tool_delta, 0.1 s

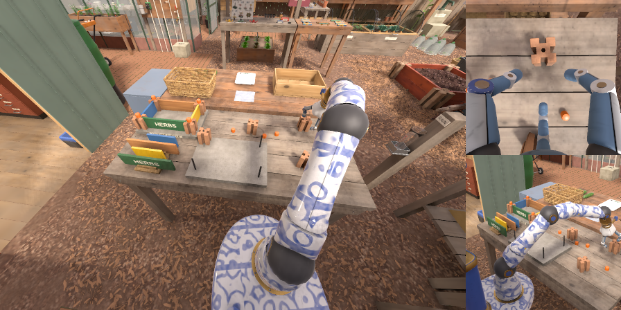R 421 514 667, 7 90 43, 79 21 -57, 77, tips 0 -47 146, 40 23 147, -41 23 147. Base. Camera 642, 0 77 64, 100 0 0

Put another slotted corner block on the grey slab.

R500500499500500500501t500500500i500500500m501500499 B504467524
